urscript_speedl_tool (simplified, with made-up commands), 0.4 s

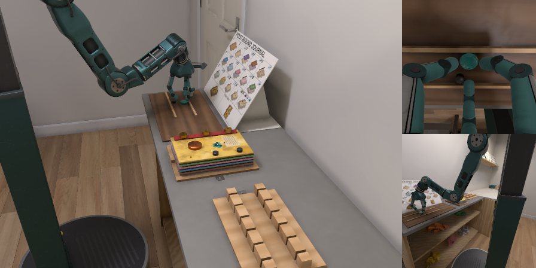R -76 586 1363, 0 100 0, -27 0 -96, 37, tips 0 -27 152, 23 13 153, -23 13 152. Base. Camera 630, 0 49 87, 100 0 0

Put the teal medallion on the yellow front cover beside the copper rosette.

speedl(in_tool([0.001, 0.000, 0.047, 0.00, 0.00, 0.00]), a=5)
rq_move(191)
set_thumb([0.000, 0.000, 0.000])
set_index([0.000, 0.000, 0.000])
set_middle([0.000, 0.000, 0.000])
set_base([0.000, 0.000, 0.000])
